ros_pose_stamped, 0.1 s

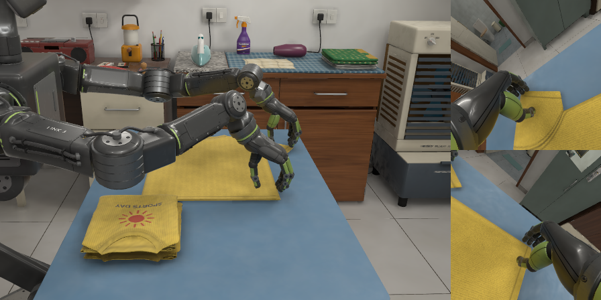R 644 -129 31, -1 1 -100, 100 0 -1, 36, tips 15 21 124, 21 72 125, 4 73 125, -12 73 122, -27 75 109. L 728 155 26, -1 1 -100, -100 1 1, 40, tips 15 -20 125, 21 -74 125, 4 -74 126, -12 -75 122, -28 -77 109. Base. Camera 475 -1120 517, 6 93 -37, 100 -6 2
right_pose: {position: {x: 0.6440, y: -0.1295, z: 0.0305}, orientation: {x: -0.707, y: -0.707, z: -0.001, w: 0.009}}
right_gripper: {position: 0.0359}
right_thumb: {thumb_x: 0.0150, thumb_y: 0.0215, thumb_z: 0.1245}
right_index: {index_x: 0.0210, index_y: 0.0723, index_z: 0.1252}
right_middle: {middle_x: 0.0041, middle_y: 0.0725, middle_z: 0.1253}
right_ring: {ring_x: -0.0124, ring_y: 0.0731, ring_z: 0.1218}
right_little: {little_x: -0.0273, little_y: 0.0751, little_z: 0.1094}
left_pose: {position: {x: 0.7278, y: 0.1554, z: 0.0259}, orientation: {x: 0.704, y: -0.711, z: -0.004, w: 0.001}}
left_gripper: {position: 0.0397}
left_thumb: {thumb_x: 0.0147, thumb_y: -0.0198, thumb_z: 0.1246}
left_index: {index_x: 0.0209, index_y: -0.0744, index_z: 0.1253}
left_middle: {middle_x: 0.0041, middle_y: -0.0745, middle_z: 0.1255}
left_ring: {ring_x: -0.0124, ring_y: -0.0751, ring_z: 0.1217}
left_little: {little_x: -0.0275, little_y: -0.0767, little_z: 0.1093}
base: {forward: 0.0000, left: 0.0000, turn_left: 0.000}

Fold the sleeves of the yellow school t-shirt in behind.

right_pose: {position: {x: 0.6440, y: -0.1297, z: 0.0264}, orientation: {x: -0.707, y: -0.707, z: -0.001, w: 0.008}}
right_gripper: {position: 0.0363}
right_thumb: {thumb_x: 0.0151, thumb_y: 0.0212, thumb_z: 0.1245}
right_index: {index_x: 0.0209, index_y: 0.0720, index_z: 0.1249}
right_middle: {middle_x: 0.0041, middle_y: 0.0726, middle_z: 0.1252}
right_ring: {ring_x: -0.0125, ring_y: 0.0724, ring_z: 0.1218}
right_little: {little_x: -0.0273, little_y: 0.0749, little_z: 0.1094}
left_pose: {position: {x: 0.7277, y: 0.1557, z: 0.0216}, orientation: {x: 0.703, y: -0.711, z: -0.005, w: 0.001}}
left_gripper: {position: 0.0398}
left_thumb: {thumb_x: 0.0148, thumb_y: -0.0194, thumb_z: 0.1247}
left_index: {index_x: 0.0209, index_y: -0.0741, index_z: 0.1261}
left_middle: {middle_x: 0.0042, middle_y: -0.0746, middle_z: 0.1256}
left_ring: {ring_x: -0.0124, ring_y: -0.0749, ring_z: 0.1217}
left_little: {little_x: -0.0274, little_y: -0.0765, little_z: 0.1093}
